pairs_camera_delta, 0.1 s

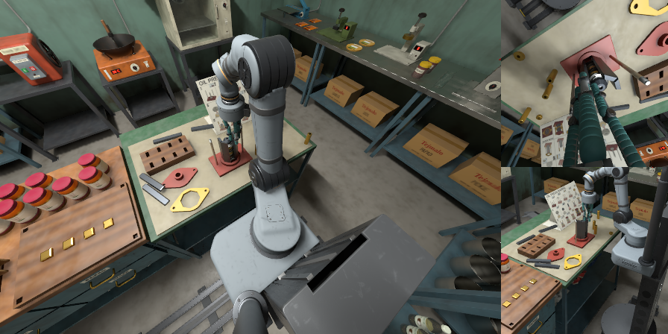R -69 -130 755, 1 54 84, -66 63 -40, 27. Base. Camera 746, 0 -55 -83

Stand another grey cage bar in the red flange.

position x=+0 y=-2 z=-3 grip=+1 | base forward=+0 left=+0 turn_left=+0.0
